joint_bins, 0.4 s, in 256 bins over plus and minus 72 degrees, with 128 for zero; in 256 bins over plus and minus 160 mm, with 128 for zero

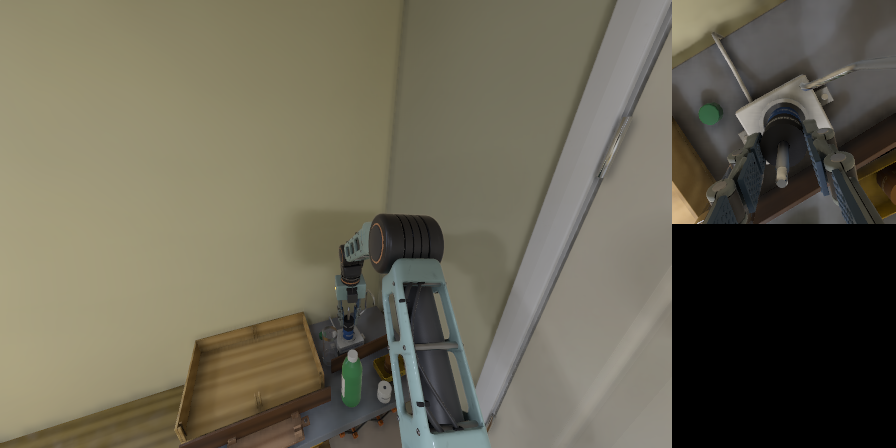R joints 7 44 8 85 -7 48 5, 614 -20 113, 7 0 -100, -3 -100 0, 37. Torso joints 443. Base. Camera 8 121 741, 91 -14 -38, -15 -99 0

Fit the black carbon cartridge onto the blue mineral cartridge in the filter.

128 130 128 127 128 128 128 53 128 128 128 128
